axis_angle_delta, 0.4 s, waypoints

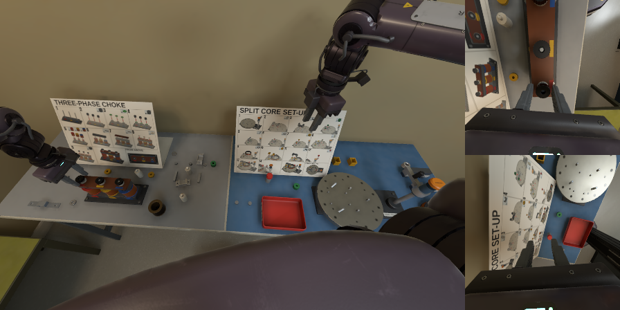R 455 -355 313, 0 0 -100, -100 0 0, 33. L 548 465 131, 0 0 -100, -91 41 0, 35. Base. Camera 127 -17 708, 55 -14 -82, -24 -97 0

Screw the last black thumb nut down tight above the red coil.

right position: 0.0 0.0 0.0
left position: 0.0 0.0 0.0; rotation: 0.08 -0.18 0.98 0.1; gripper: 1.2
base: 0.0 0.0 0.0
